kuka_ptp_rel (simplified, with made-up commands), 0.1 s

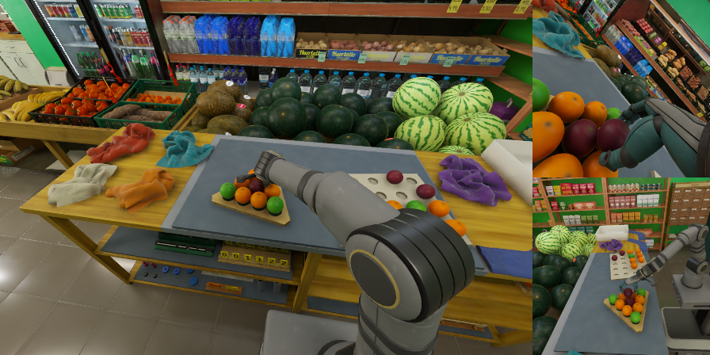R joints -28 12 6 103 -50 28 64, 520 242 105, 21 2 -98, 97 12 21, 52, tips 13 6 104, 18 70 105, 3 70 105. Torso joints 381. Base. Camera 21 171 577, 72 10 -69, 14 -99 0

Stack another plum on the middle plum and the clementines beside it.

PTP_REL {A1 0.05, A2 -0.05, A3 0.02, A4 -0.01, A5 0.10, A6 0.02, A7 -0.13}
GRIP(56.0)
SET_thumb({thumb_x -0.1, thumb_y -1.3, thumb_z 0.0})
